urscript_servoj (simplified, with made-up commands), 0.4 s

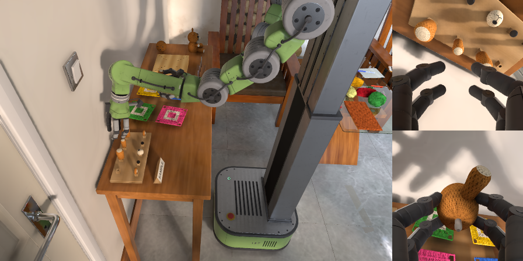R joints -48 -43 67 54 78 73 -38, 504 -62 976, 94 -28 -22, -17 -90 40, 38, tips 20 -26 144, 18 28 146, -18 26 146, -18 -26 146. L joints -9 29 7 63 137 106 97, 648 155 898, 22 14 -97, -53 85 0, 33, tips 19 25 146, 18 -24 146, -18 -24 146, -18 25 146. Torso joints 807. Base. Camera 320 893 1643, 2 -72 -70, -100 -5 2
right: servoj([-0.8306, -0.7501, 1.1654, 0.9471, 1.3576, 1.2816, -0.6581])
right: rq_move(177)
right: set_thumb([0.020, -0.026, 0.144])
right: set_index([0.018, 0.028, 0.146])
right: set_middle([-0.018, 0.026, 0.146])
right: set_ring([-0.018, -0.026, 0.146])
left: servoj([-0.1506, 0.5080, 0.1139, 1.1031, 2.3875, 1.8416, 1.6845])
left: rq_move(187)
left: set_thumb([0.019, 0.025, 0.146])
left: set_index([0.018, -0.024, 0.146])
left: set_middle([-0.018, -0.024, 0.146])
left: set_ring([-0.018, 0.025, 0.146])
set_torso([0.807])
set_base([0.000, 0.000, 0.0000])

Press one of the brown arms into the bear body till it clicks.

right: servoj([-0.8309, -0.7504, 1.1655, 0.9474, 1.3568, 1.2821, -0.6580])
right: rq_move(208)
right: set_thumb([0.018, 0.017, 0.120])
right: set_index([0.018, -0.031, 0.103])
right: set_middle([-0.018, -0.031, 0.102])
right: set_ring([-0.018, 0.031, 0.103])
left: servoj([-0.1515, 0.5411, 0.0422, 1.0209, 2.4586, 1.6798, 1.7799])
left: rq_move(198)
left: set_thumb([0.019, 0.023, 0.147])
left: set_index([0.018, -0.023, 0.147])
left: set_middle([-0.018, -0.023, 0.147])
left: set_ring([-0.018, 0.023, 0.147])
set_base([0.000, 0.000, 0.0001])
